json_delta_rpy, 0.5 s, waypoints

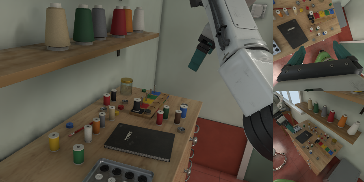R 592 -226 1148, -3 -51 -86, -74 -56 36, 94. Base. Camera 975 344 1281, -29 -88 -36, -96 29 7

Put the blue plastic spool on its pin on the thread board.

{"arm": {"position": {"x": -0.2, "y": -0.1, "z": -70.2}}, "base": {"forward": 0.1, "left": -0.3, "turn_left": 0.0}}
